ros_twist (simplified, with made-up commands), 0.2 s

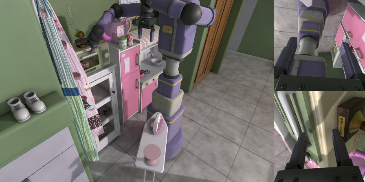R 408 -388 1054, 0 -67 -74, -1 -74 67, 39. L 275 -40 1167, 0 0 -100, 0 -100 0, 68. Camera 933 477 1445, -60 -53 -60, -66 75 1

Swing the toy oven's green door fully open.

right_twist: {linear: {x: 0.001, y: -0.030, z: -0.029}, angular: {x: 0.00, y: 0.00, z: 0.00}}
right_gripper: {position: 0.039}
left_twist: {linear: {x: 0.000, y: 0.000, z: 0.000}, angular: {x: 0.00, y: 0.00, z: 0.00}}
left_gripper: {position: 0.068}
